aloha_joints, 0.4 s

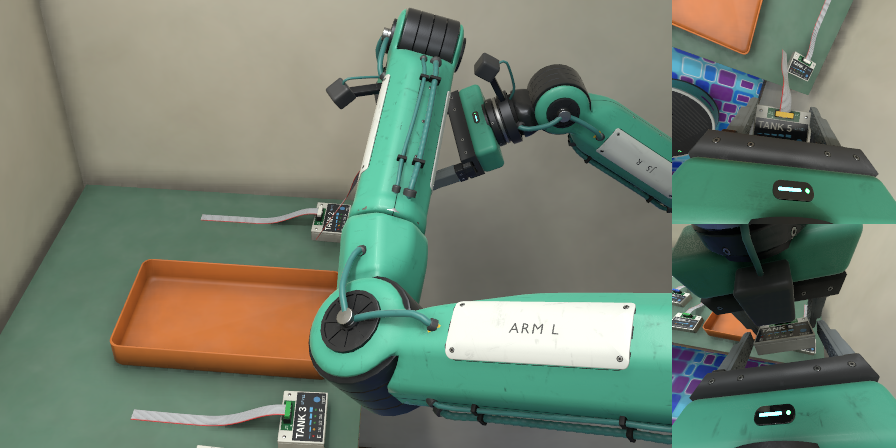R joints 34 3 -35 96 -149 57 -26, 683 92 204, 60 67 -44, 80 -51 31, 94. L joints 61 23 -55 90 49 -96 -72, 701 114 197, 32 -5 -95, 80 -52 30, 74. Torso joints 687. Camera 82 722 788, 59 -50 -63, -64 -77 1
[1.073, 0.407, -0.961, 1.564, 0.850, -1.675, -1.251, 0.67, 0.593, 0.060, -0.617, 1.680, -2.604, 0.998, -0.452, 0.85, 0.687]

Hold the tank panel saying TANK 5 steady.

[1.073, 0.408, -0.961, 1.564, 0.851, -1.675, -1.251, 0.58, 0.594, 0.061, -0.615, 1.678, -2.589, 1.001, -0.454, 0.39, 0.686]
